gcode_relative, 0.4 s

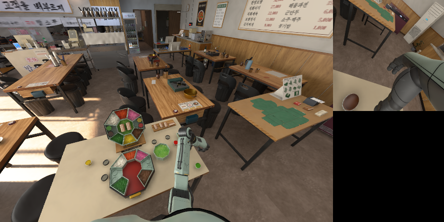R 617 155 904, 0 -1 -100, 68 -73 0, 103, tips 20 -5 149, 31 117 150, 8 117 150, -13 48 79. Base. Head 38 40. Camera 98 52 1684, 60 47 -64, 61 -79 0

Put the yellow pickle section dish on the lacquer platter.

G91 G1 X0.0 Y0.0 Z0.0 A0.0 B0.0 C0.0 S103.2
M100 (base) 84.5 6.7 9.7
